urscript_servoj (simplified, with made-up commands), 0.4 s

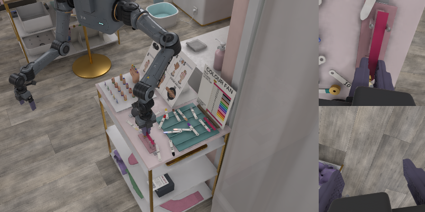R joints 16 0 2 76 -2 -92 0, 527 -259 697, 0 0 -100, 0 -100 0, 94. L joints 87 73 -106 77 -71 4 155, 439 578 850, 0 -1 -100, 86 -50 0, 13. Torso joints 478. Base. Camera 1297 1163 2097, -60 -36 -71, -51 86 0
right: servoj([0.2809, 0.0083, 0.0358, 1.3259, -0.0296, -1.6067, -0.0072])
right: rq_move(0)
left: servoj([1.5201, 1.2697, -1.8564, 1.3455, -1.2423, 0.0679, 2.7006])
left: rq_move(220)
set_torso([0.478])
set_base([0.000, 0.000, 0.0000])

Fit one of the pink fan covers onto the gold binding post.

right: servoj([0.2816, 0.0075, 0.0353, 1.3263, -0.0293, -1.6079, -0.0068])
left: servoj([1.4457, 1.2423, -1.8687, 1.3137, -1.1559, 0.0620, 2.7033])
left: rq_move(255)
set_base([0.000, 0.000, 0.0003])
